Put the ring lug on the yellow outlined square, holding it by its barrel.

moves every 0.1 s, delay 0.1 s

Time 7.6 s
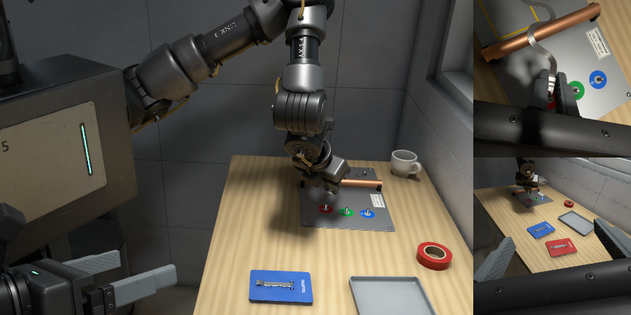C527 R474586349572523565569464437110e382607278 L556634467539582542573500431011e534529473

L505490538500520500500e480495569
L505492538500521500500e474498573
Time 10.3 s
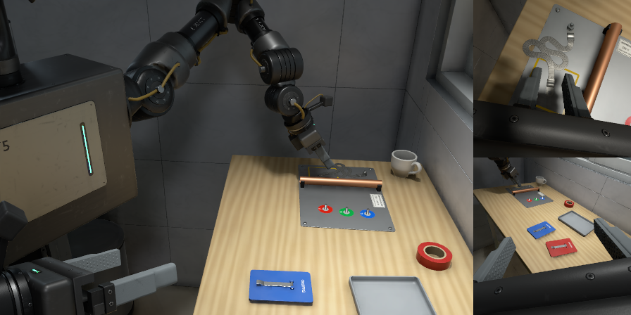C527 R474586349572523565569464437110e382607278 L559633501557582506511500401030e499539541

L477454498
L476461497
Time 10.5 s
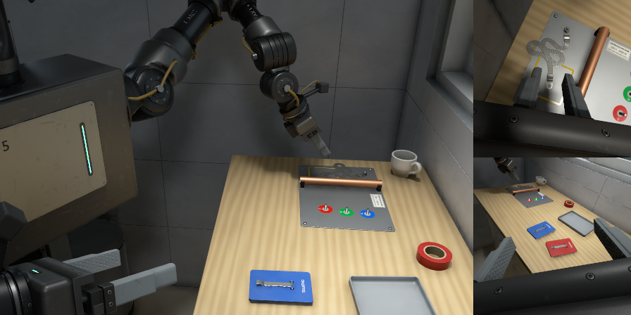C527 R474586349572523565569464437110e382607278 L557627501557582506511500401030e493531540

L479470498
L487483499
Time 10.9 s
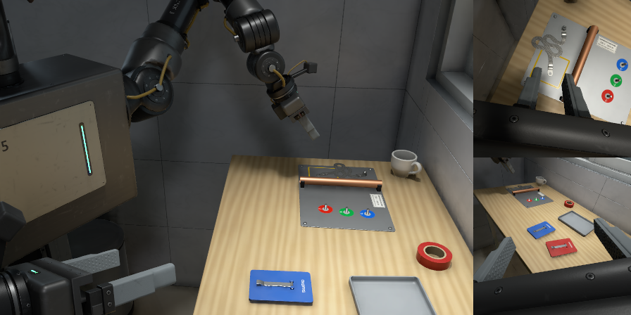C527 R474586349572523565569464437110e382607278 L549614500557582507511500401030e483520537

hold
L500500500
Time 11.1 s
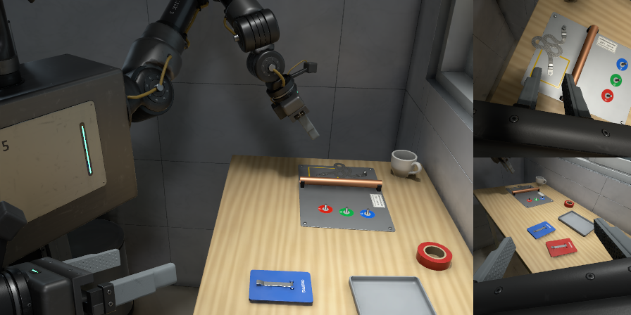C527 R474586349572523565569464437110e382607278 L549614500557582506511500401030e482520537

hold
hold
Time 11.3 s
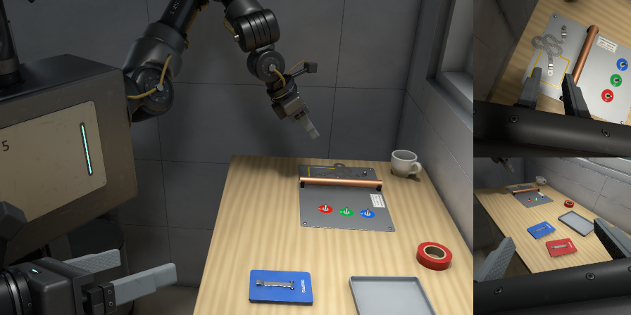C527 R474586349572523565569464437110e382607278 L549614500557582506511500401030e482520537

hold
hold
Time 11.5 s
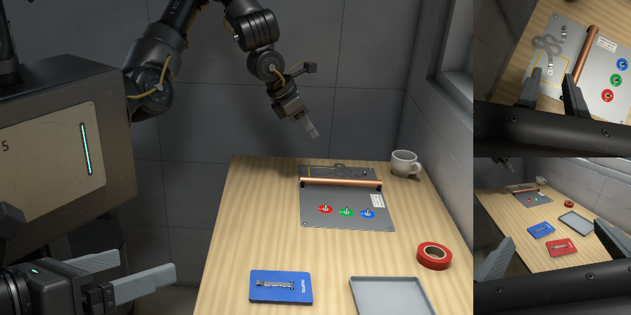C527 R474586349572523565569464437110e382607278 L548614500557582506511500401030e482520537

hold
hold
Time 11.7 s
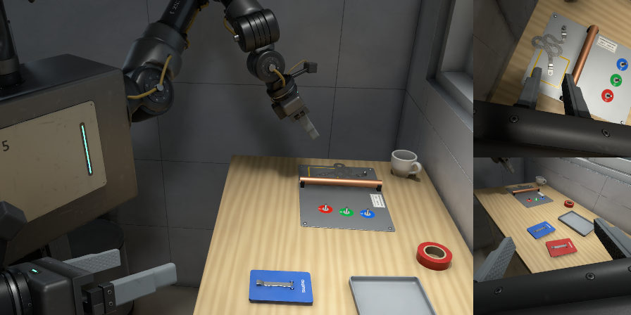C527 R474586349572523565569464437110e382607278 L548614500557582506511500401030e482520537

hold
hold
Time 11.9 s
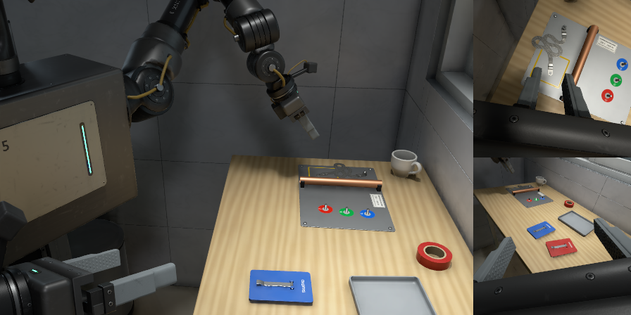C527 R474586349572523565569464437110e382607278 L548614500557582506511500401030e482520537

done
